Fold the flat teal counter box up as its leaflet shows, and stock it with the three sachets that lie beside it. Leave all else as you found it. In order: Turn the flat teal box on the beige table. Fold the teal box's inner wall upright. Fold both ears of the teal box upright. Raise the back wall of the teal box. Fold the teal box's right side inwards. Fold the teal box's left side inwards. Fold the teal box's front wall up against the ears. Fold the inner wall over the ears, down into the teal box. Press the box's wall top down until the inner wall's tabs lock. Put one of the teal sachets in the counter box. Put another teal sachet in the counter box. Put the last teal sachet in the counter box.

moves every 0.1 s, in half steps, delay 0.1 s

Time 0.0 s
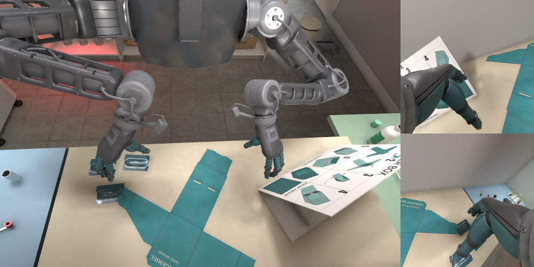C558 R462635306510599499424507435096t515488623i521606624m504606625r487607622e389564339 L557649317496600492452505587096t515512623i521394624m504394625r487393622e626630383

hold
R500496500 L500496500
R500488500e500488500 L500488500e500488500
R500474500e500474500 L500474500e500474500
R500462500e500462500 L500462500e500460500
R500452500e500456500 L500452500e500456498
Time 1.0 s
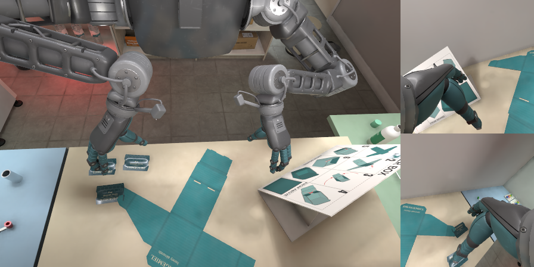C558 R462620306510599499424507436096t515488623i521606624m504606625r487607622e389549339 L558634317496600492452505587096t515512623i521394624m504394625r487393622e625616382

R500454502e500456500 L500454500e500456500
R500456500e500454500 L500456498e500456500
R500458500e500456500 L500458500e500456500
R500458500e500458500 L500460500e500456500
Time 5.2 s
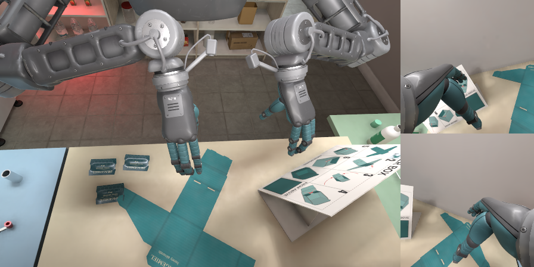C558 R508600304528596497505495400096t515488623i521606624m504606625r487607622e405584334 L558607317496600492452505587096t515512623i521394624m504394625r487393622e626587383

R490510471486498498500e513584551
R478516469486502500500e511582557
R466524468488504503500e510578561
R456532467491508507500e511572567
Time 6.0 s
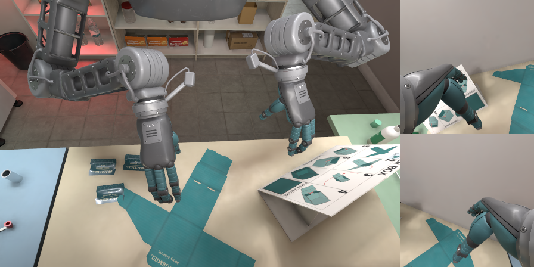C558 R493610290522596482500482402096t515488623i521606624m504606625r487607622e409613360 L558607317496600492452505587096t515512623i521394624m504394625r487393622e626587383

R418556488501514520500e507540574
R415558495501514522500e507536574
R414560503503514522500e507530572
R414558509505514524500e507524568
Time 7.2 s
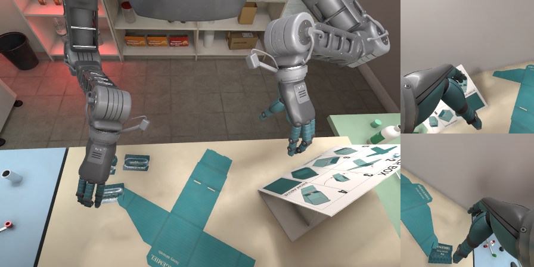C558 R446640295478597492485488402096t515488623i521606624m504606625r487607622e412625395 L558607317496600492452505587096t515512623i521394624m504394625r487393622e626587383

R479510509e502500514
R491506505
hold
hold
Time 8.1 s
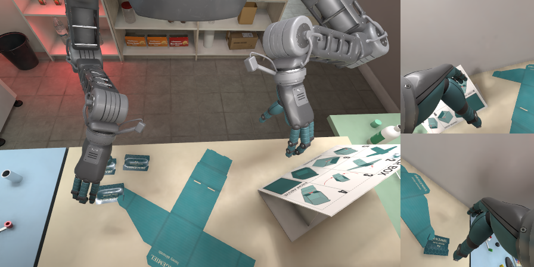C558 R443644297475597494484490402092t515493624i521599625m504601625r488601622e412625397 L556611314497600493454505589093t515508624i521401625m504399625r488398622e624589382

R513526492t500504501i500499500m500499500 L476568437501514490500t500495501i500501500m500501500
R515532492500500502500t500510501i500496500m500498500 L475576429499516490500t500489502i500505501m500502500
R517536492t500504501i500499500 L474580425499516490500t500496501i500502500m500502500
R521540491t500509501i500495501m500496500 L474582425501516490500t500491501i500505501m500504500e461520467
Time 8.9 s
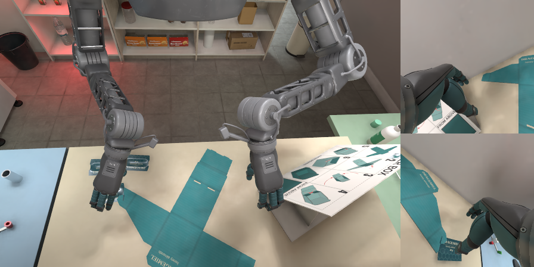C558 R451659293474596494483490402085t515497625i521597626m504597625r488598622e418627396 L546642284511599493476509597077t515497625i521406626m504404625r488402622e608598369

R517546492 L474580425501516490500
R515546492 L472582423501516490500
R511542495 L472578421499516490500
R511536495 L472574421499516490500
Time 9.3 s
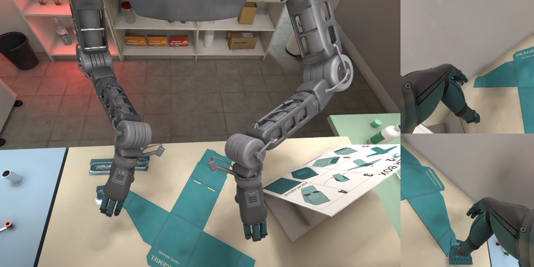C558 R454667291474596494483490402085t515497624i521597626m504597625r488598622e421627395 L542657271517598493486509599085t515503624i521404626m504403625r488402622e595601361

R508530497 L472566421499516490500
R506524497 L472560425499516492500
R504518498 L478544440499512494500
R504512498 L487530459499508496500
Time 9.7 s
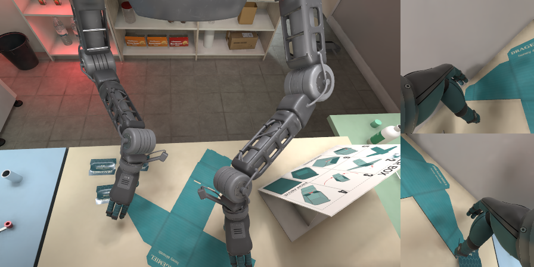C558 R455673291474596494484490402085t515497624i521597626m504597625r488598622e422628395 L537670255523597491498510599085t515503624i521404626m504403625r488402622e579601353

R504508499 L493514479
hold
R500500500
hold
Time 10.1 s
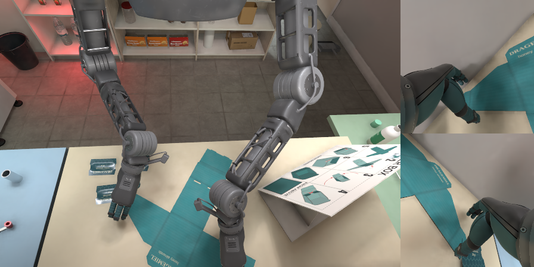C558 R456675291474596494483490402085t515497624i521597626m504597625r488598622e423628394 L535672251524597490501510599085t515503624i521404626m504403625r488402622e576600351

hold
hold
R503516496508504499500e506500483 L501522494508498499500
R507532491516506496500e506498465 L500540488514496500500
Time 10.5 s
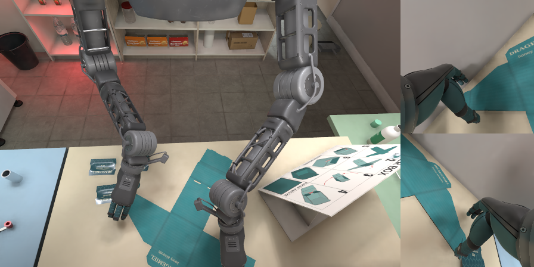C558 R456676290474597496483491402085t515497624i521597626m504597625r488598622e423628393 L536674251524597492500508600085t515503624i521404626m504403625r488402622e574600351

R505536489514506496500e499496464 L498542488514496500500
R501530494510502499500e493496475 L498530496510498501500
R506522497e500498482 L493522505
R513512490e510498483 L487512506
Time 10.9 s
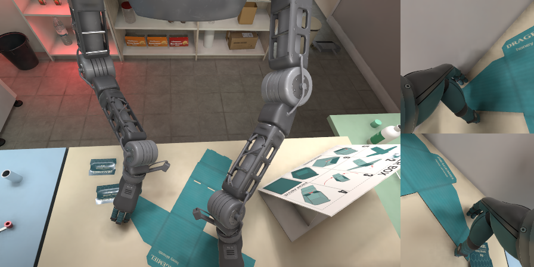C558 R457682289475597504480499402085t515497624i520597626m504597625r488598622e423627387 L535680250524597499498501600085t515503624i520404626m504403625r488402622e565599348

R519508477502496500500 L497510506500498500500
R520508469502490500500t501501500 L511508509
R520506463502484500500i503500499 L526508513502496500500i503500500
R515506462502482498500 L535508520502494500500i502501500
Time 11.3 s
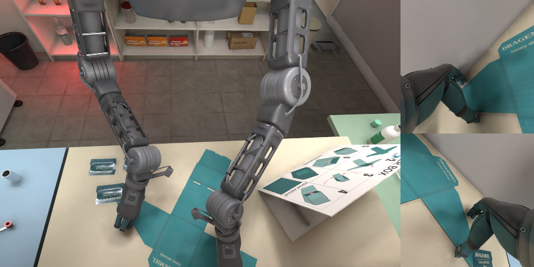C558 R461682282475597502488499401086t514496624i519596625m504597625r488598622e425626382 L536681251523597499496502600086t515503624i522401625m504403625r488402622e567600349

R507506461502478498500t501502501i504500500 L532508528502492498500e540508511
R496506466502476500500t501502501 L523506537502494498500i500504500
R489506473502476500500t501503501e486494486 L512506543502494500500
R486508482502476500500t501502500i502502500 L504506548502494500500i500504501
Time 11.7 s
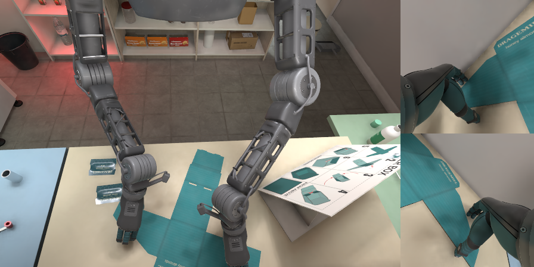C558 R461681275476597498501498400084t515497625i521595625m504597625r488598622e423625377 L540681256524597500492502600086t515503624i522401625m504403625r488402622e575602352

R486508486502476500500t500501500i502503500 L500506550502492500500i500504501
R483508490502476502500 L497506555502492500500i500505501
R483508494502478502500t500501500 L495506559502492500500i500506501
R484508500502478502500 L496506563502494500500t500500501
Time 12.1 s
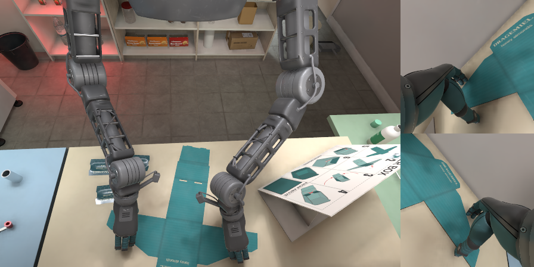C558 R458682272476597493520498402085t515497624i523597626m504597625r488598622e418623376 L539681267524597501486502599086t515503624i521402625m504403625r488402622e581605357

R486508504502476500500i500502500 L496506567502494500500
R487508506502476500500 L495506571502494500500i500505501
R491508509502476502500i499501500 L495506575504492499500e530512530
R495506511502476502500i499499500 L500506579504492499500t501501500i500504501e532510530
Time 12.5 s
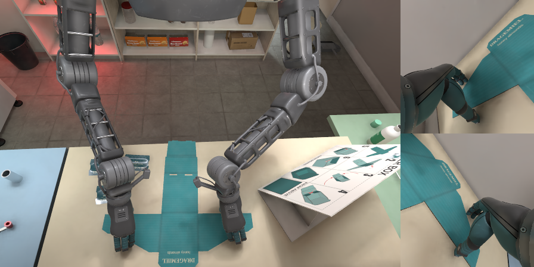C558 R457682272477597490536499407087t516497624i521600625m504597625r488598622e411621375 L538681280523597503482502598085t515503625i521403625m504403625r488402622e587608364

R505506511502476500500 L506506582502494500500t501497500m500502500e535510536
R514506512500476500500i500497500 L513506585502494500500t500492501i500507501m500503500e538510542
R526506513500476500500i501496500 L523506586504492498500t500488501i500509501m500504500e542508543
R536506514500476500500 L531506587502492498500t501493501i500505501m500502500e546506545
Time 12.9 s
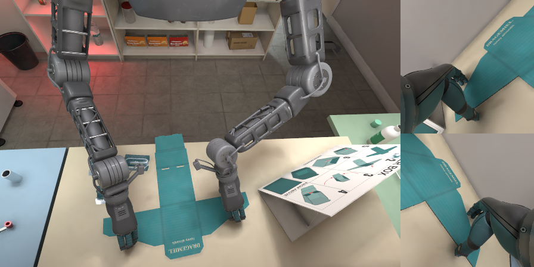C558 R459682273479597487548499413086t514497624i520598625m504597625r488598622e407619374 L540681294523597504478502598073t515495626i521408626m504406625r488402622e594610371

R548506512502476500500t501500500 L538508590502494498500t501499500i500501500e551500550
R556506513502476500500 L544508591502494500500t500505499i500498500m500498500
R566506510502476500500i502499501 L548508589502494500500t500515498i500493499m500496500
R574506509502476502500 L555508586500492498500t500515497i500494499m500497500
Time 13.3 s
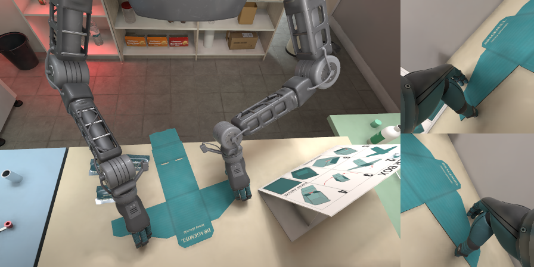C558 R471682274482597483564499423085t515497624i520596625m504597625r488598622e409619371 L549681312523597505473501596083t515501625i521402625m504404625r488402622e605609381

R582506508502476502500 L560506579502492498500t500512497
R586508507502478500500 L565502568502494500500t500504499
R577508506502482500500 L561502553502494500500t500499500i500503501e551470536
R563508504502486502500i503500500 L551500538t500496501i500504501
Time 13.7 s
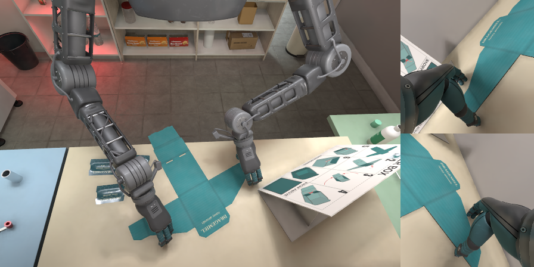C558 R487682275485597481573498432085t515497624i520595626m504597625r488598622e416619366 L561681324523597506469502595090t515506623i521399625m504404625r488402622e615605391

R535502504502490502500i503501500 L529496521
R510494503 L509488509i500504501
R499478504 L498474500
R498462500 L498462496
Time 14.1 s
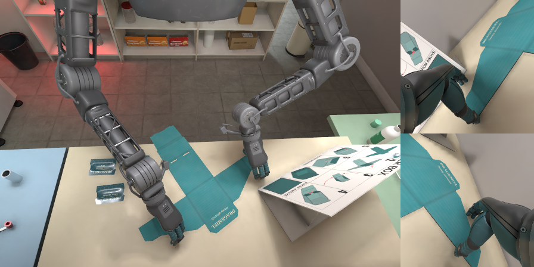C558 R489679275484597481575499434085t515497624i523596626m504597625r488598622e417619364 L563678326523597507469501595085t515504624i521404626m504404625r488402622e618602393

R500470498i499500500 L500470498i500500499
Ri498500500
Li500499500
R500500500 L500500500
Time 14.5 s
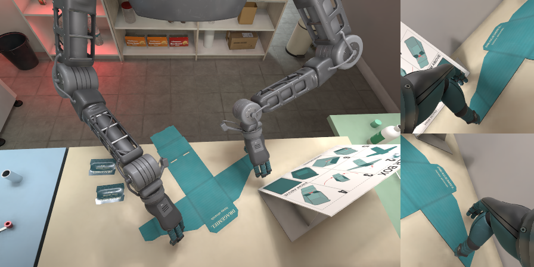C558 R489676275484597481575499434085t515497624i521597626m504597625r488598622e416618364 L563675326523597507469501595085t515504624i521403625m504404625r488402622e619601393

R500500500500498500500t500507500i500495500m500494500r500494500 L502500500500502500500t500493500i500508500m500506500r500506500
R494500499498486498500t500513500i500489500m500488500r500488500 L501500504496514499500t500487500i500512500m500512500r500512500
R485500496494472497500t500512500i500489500m500488500r500488500 L501500510494526497500t500487500i500511500m500512500r500512500
R479498495491464495500t500512500i500489500m500488500r500488500 L500500514493534495500t500488500i500512500m500512500r500512500
R477498495493464493500t500511500i500489500m500488500r500488500 L500500512491536495500t500488500i500512500m500512500r500512500
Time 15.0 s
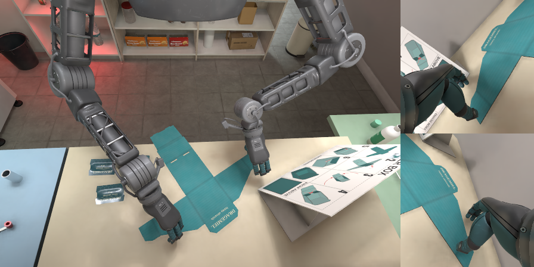C558 R487676274490596476585496448058t515511624i521584626m504583625r488583622e410615362 L563675327526597500483505599057t515489624i521418626m504417625r488416622e622598395

R479498495493464493500t500510500i500488500m500488500r500488500 L502500512491536495500t500489500i500512500m500512500r500512500
R479500495493464495500t500509500i500488500m500489500r500489500 L503500512492534497500t500491500i500507500m500511500r500511500
R479500495493464495500t500508500i500494500m500495500r500495500 L503500512494534497500t500492500i500505500m500505500r500505500
R479500493493464493500t500503500i500496500m500496500r500497500 L502500512494534497500t500498500i500504500m500503500r500504500e522470511
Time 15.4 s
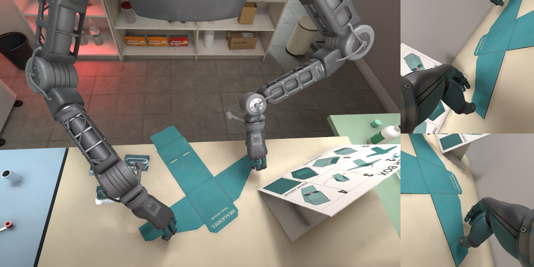C558 R484676273500595470594491468034t515522624i521570626m504570625r488570622e403609358 L563675329527596489505510599033t515478624i521429626m504430625r488429622e627593399

R477500493493464493500t500503500 L502500512492536497500t500497500e521468509
R479500493493464495500t500504499i500496499m500498499 L503500512491536495500t500497499i500503499m500502499r500501500
R481498494493464495500t499500500i500499500m500499500 L503500512491534495500t500498500i500501500m500501500
R483498496493462495500t499500500 L503498510492534497500i500499500
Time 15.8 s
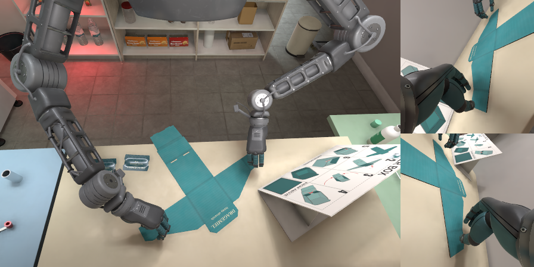C558 R479676271513593467599485497026t515526624i521567625m504567625r488569622e401606355 L564675331526593475533516593026t515474624i521433625m504433625r488432622e631587401

R481500494493462495500t500499500m500501500 L503500510492534497500m500499500
R481500492493464495500 L503500512491536495500
R481500492493464493500 L503500512491536495500
R481500494493462493500 L503500512494534497500
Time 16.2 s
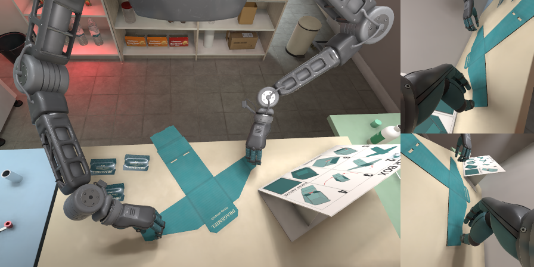C558 R476675270525591467596481520027t515526624i521567626m504568625r488569622e405606353 L564674332522591465554519582027t515474624i521432625m504432625r488431622e634582404

R481500494493462495500 L505500509494534497500
R481500492491464495500 L503500510491534495500
R481500492491464495500 L503500510491536495500
R481500494493466495500 L503502512494532497500
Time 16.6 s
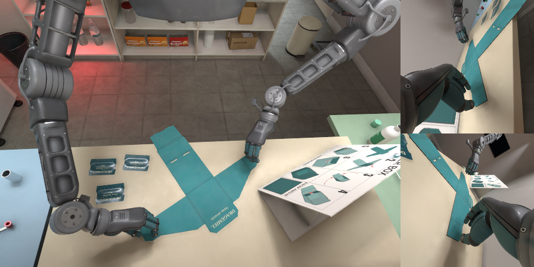C558 R473675269538588470586479546028t515525624i521567626m504568625r488569622e411604346 L564674334515588455572521566027t515474624i521432625m504432625r488431622e636577407

R489498495496478499500 L503500506496520499500
hold
L500500500500502500500
hold
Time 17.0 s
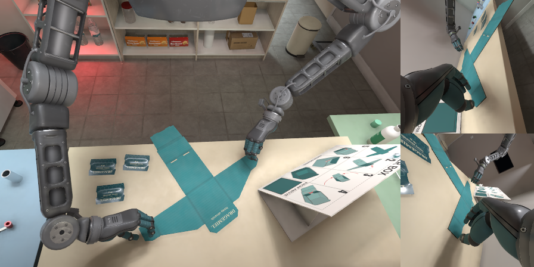C558 R471675268543586473579479557028t515525624i521567626m504568625r488569622e414602343 L565674335511587451580522556027t515474624i521432625m504432625r488431622e637576407

R500500500500500500500
R500502500 L500502500
R500514502498500502500 L500514500502498498500
R502526502497502504500 L500526500503498496500
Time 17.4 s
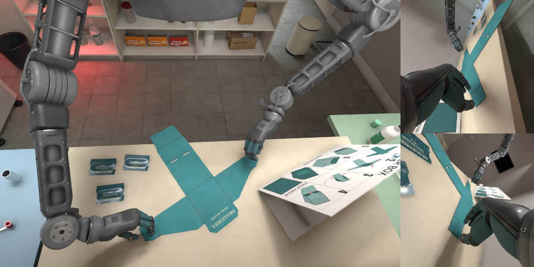C558 R471676268542586472579480557028t515525624i521567626m504568625r488569622e415602343 L565675335511587451580521556027t515474624i521432625m504432625r488431622e636577407

R502530502499502504500 L500530498503498496500
R502524502 L500524500
R502512500 L500514500
hold
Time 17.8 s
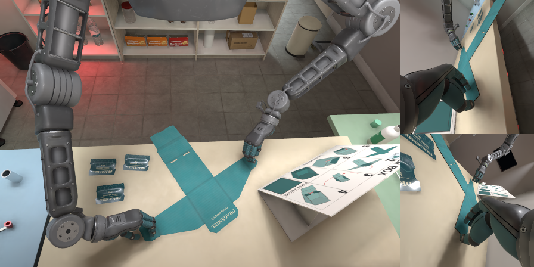C558 R471681269540587472580481557027t515526624i521567626m504568625r488569622e417603343 L565680335513587453580518557027t515474624i521432625m504432625r488431622e635580406

L500502500
hold
Rt500500501 L500502498t501501500
R507502505 L493500495
R513502508500498500500 L487500490498500502500
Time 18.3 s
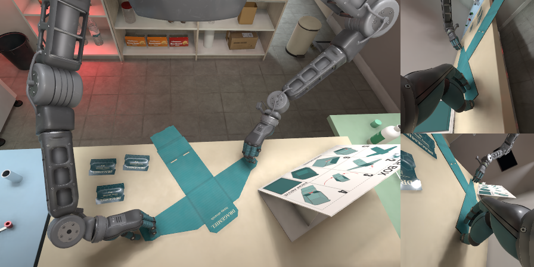C558 R472681269540587471580482557028t514525625i521567626m504568625r488569622e417603343 L564680335513587453580518557028t514475624i521432625m504432625r488431622e635580406

R516504512502498498500t501500500 L482500488t502500500
R516504512 L485500490498502502500e496506486
R514502512t502501500 L487500492
R511502511t503502500 L489500493500500500500
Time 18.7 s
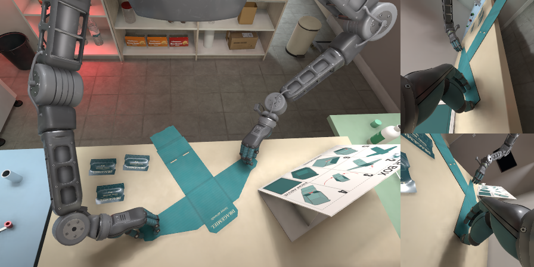C558 R475681271541587472580481557031t513522625i521567626m504568625r488569622e417604344 L562680333512587452580520556032t514478624i521432625m504432625r488431622e634581404

R509504509497498506500e487500506 L489500493503500494500t502496500
R509502507491498511500t504506499e477498509 L491500493509500489500t503494500
R509500507488498516500t505508499 L493498493512500484500t503492500
R509498507488500518500t504509498 L491498495514500482500t502490499
